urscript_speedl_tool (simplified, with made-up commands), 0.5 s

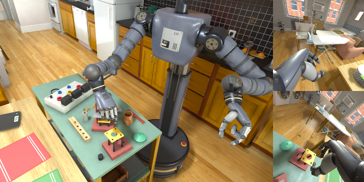R -92 593 637, 2 100 -1, 62 -2 -78, 50, tips 18 8 123, 16 91 125, 5 56 108, -11 43 95, -20 37 77. L 354 491 438, -56 68 -48, -65 0 76, 15, tips 15 -26 124, 15 -68 125, 6 -44 74, -10 -40 66, -22 -40 60. Base. Camera 1547, 3 57 82, 100 -6 0

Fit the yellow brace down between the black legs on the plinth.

right: speedl(in_tool([0.000, 0.000, 0.000, 0.00, 0.00, 0.00]), a=5)
right: rq_move(0)
right: set_thumb([-0.004, -0.015, -0.002])
right: set_index([0.007, 0.009, -0.001])
right: set_middle([0.000, 0.052, 0.009])
right: set_ring([-0.001, 0.083, 0.015])
right: set_little([-0.011, 0.105, 0.013])
left: speedl(in_tool([0.000, 0.000, 0.000, 0.00, 0.00, 0.00]), a=5)
left: rq_move(216)
left: set_thumb([0.000, 0.000, 0.000])
left: set_index([0.000, 0.000, 0.000])
left: set_middle([0.000, 0.000, 0.000])
left: set_ring([0.000, 0.000, 0.000])
left: set_little([0.000, 0.000, 0.000])
set_base([0.000, 0.000, 0.000])
